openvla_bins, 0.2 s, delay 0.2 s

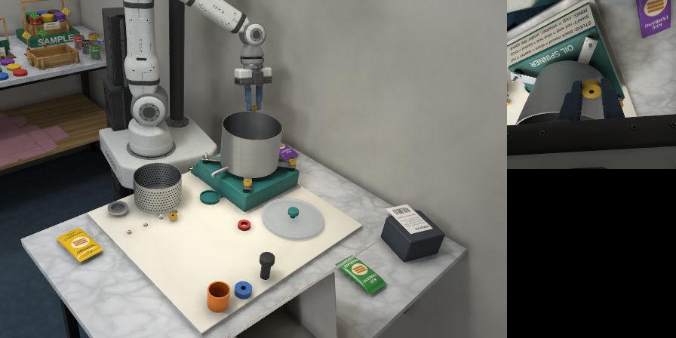R 1 -201 1516, 2 95 31, 91 -15 39, 23. Base. Camera 872, 9 -83 -55

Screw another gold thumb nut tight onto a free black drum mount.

127 142 137 128 128 128 41 128 128 128
